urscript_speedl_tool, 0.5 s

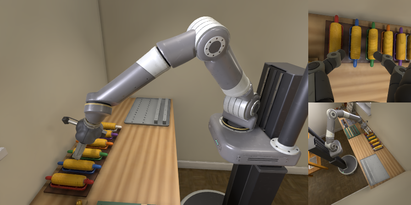R -306 493 586, -44 86 26, 11 -24 96, 69, tips 0 -47 176, 30 124 157, 0 45 178, -30 125 157. Base. Camera 660, 0 43 90, 100 -1 0

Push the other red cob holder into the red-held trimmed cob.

speedl(in_tool([0.074, 0.039, 0.047, 0.00, 0.00, 0.00]), a=5)
rq_move(138)
set_thumb([0.000, 0.000, 0.000])
set_index([0.000, 0.000, 0.000])
set_middle([0.000, 0.000, 0.000])
set_ring([0.000, 0.000, 0.000])
set_base([0.000, 0.000, 0.000])
